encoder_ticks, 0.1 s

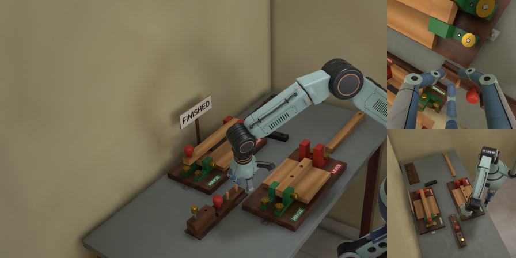R joints -16 31 78 -23 70 -22, 527 73 109, -3 -34 -94, 66 70 -27, 31, tips 0 -23 146, 20 12 146, -20 11 147. Torso joints 181. Base. Camera 517 1391 1150, 11 -85 -52, -99 -7 -9
1863,2398,2941,1788,2840,1797,31,0,-23,146,20,12,146,-20,11,147,181,0,0,2048

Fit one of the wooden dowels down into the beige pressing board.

1938,2425,2869,1934,2815,1821,31,0,-23,147,20,12,146,-20,11,146,181,0,0,2048
